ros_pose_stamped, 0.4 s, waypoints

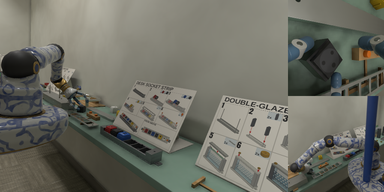R 392 468 49, 62 -45 -64, -25 -89 38, 69, tips 0 -43 146, 37 22 147, -37 22 146. Base. Camera 92 -790 338, 53 84 -15, 85 -52 10
pose: {position: {x: 0.3924, y: 0.4681, z: 0.0486}, orientation: {x: 0.905, y: -0.049, z: 0.355, w: 0.231}}
gripper: {position: 0.0695}
thumb: {thumb_x: 0.0000, thumb_y: -0.0426, thumb_z: 0.1461}
index: {index_x: 0.0370, index_y: 0.0217, index_z: 0.1465}
middle: {middle_x: -0.0369, middle_y: 0.0216, middle_z: 0.1463}
base: {forward: 0.0000, left: 0.0000, turn_left: 0.000}

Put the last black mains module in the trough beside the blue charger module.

pose: {position: {x: 0.3917, y: 0.4684, z: 0.0494}, orientation: {x: 0.905, y: -0.048, z: 0.356, w: 0.230}}
gripper: {position: 0.0617}
thumb: {thumb_x: 0.0000, thumb_y: -0.0376, thumb_z: 0.1461}
index: {index_x: 0.0325, index_y: 0.0187, index_z: 0.1465}
middle: {middle_x: -0.0323, middle_y: 0.0191, middle_z: 0.1463}
base: {forward: 0.0002, left: 0.0002, turn_left: 0.000}
